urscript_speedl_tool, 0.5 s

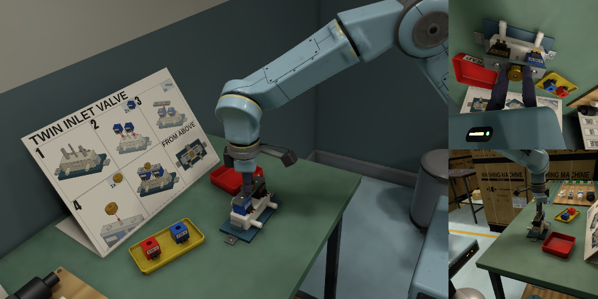R -1 501 635, 0 100 0, -14 0 -99, 24. Base. Camera 603, -6 53 84, 99 11 0

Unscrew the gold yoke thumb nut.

speedl(in_tool([0.021, -0.011, 0.000, 0.00, 0.01, -2.07]), a=5)
rq_move(204)
set_base([0.000, 0.000, 0.000])
